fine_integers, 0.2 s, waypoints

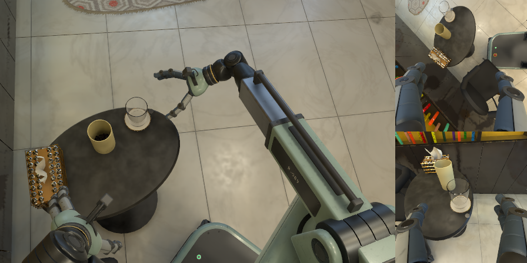R 624 -314 863, 55 66 -52, 77 -64 -1, 126, tips 0 -73 146, 12 71 147, -12 72 147. L 490 114 1152, 21 -25 -94, -97 5 -23, 126, tips 0 75 145, 12 -74 147, -12 -74 147. Camera 337 112 1880, 12 -36 -93, -80 -58 12
62357,-31414,86335,-21974,-10184,-12338,12610,0,-7317,14558,1152,7144,14669,-1151,7205,14670,49021,11360,115209,20955,-22613,5179,12610,0,7515,14544,1152,-7410,14652,-1151,-7410,14652

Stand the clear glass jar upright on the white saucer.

61457,-32534,89300,-23336,-10842,-10663,12610,0,-7319,14554,1151,7181,14656,-1151,7195,14677,49027,11383,115208,20951,-22612,5180,12610,0,7515,14544,1152,-7410,14652,-1151,-7410,14652
